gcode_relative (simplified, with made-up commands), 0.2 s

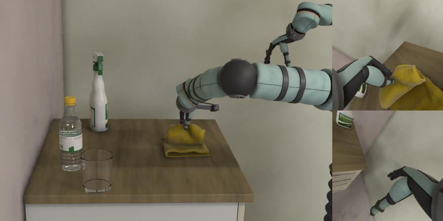R 504 12 245, 0 0 -100, 100 0 0, 81, tips 13 -10 103, 18 89 104, 3 90 105. L 546 369 75, 22 -13 -97, -85 47 -26, 1, tips 12 -32 105, 18 -45 106, 4 -46 106. Camera -690 1369 627, 76 -57 -30, -59 -81 3

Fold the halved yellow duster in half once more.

T1 G91 G1 X-0.3 Y-0.2 Z0.1
T2 G91 G1 X19.4 Y-10.2 Z21.4 A0.0 B0.0 C0.0 S0.0
